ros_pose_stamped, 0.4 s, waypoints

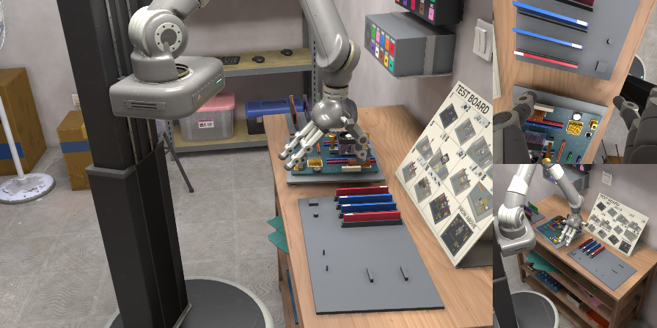R 473 85 100, -4 -2 -100, -86 -50 4, 138, tips 0 -80 176, 30 125 157, 0 81 178, -30 125 157. Base. Camera 713 -1104 717, -33 83 -46, 94 34 -7
pose: {position: {x: 0.4727, y: 0.0847, z: 0.1003}, orientation: {x: 0.867, y: -0.497, z: -0.011, w: 0.016}}
gripper: {position: 0.1376}
thumb: {thumb_x: 0.0000, thumb_y: -0.0803, thumb_z: 0.1763}
index: {index_x: 0.0303, index_y: 0.1245, index_z: 0.1572}
middle: {middle_x: 0.0000, middle_y: 0.0806, middle_z: 0.1783}
ring: {ring_x: -0.0303, ring_y: 0.1250, ring_z: 0.1567}
base: {forward: 0.0000, left: 0.0000, turn_left: 0.000}

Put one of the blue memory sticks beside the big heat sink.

pose: {position: {x: 0.5659, y: 0.0239, z: 0.0945}, orientation: {x: 0.815, y: -0.579, z: 0.000, w: 0.001}}
gripper: {position: 0.1439}
thumb: {thumb_x: 0.0000, thumb_y: -0.0845, thumb_z: 0.1758}
index: {index_x: 0.0303, index_y: 0.1245, index_z: 0.1573}
middle: {middle_x: 0.0000, middle_y: 0.0822, middle_z: 0.1779}
ring: {ring_x: -0.0303, ring_y: 0.1253, ring_z: 0.1569}
base: {forward: 0.0001, left: 0.0000, turn_left: 0.000}
